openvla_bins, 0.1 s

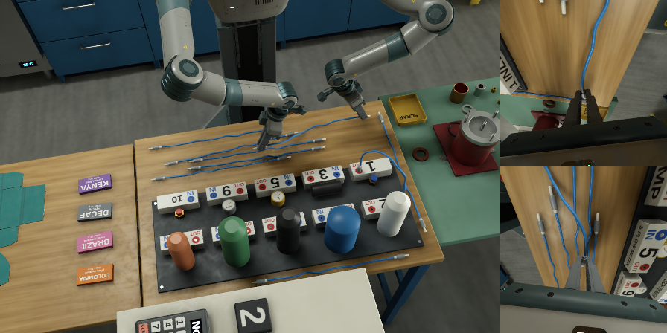R 40 -75 1784, -26 56 79, 3 82 -57, 12. L 407 -189 1847, 49 45 75, -36 -68 64, 11. Base. Camera 2326, -5 -54 -84

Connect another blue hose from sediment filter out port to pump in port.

139 135 117 127 140 125 1 127 129 123 118 116 128 0 128 128 128
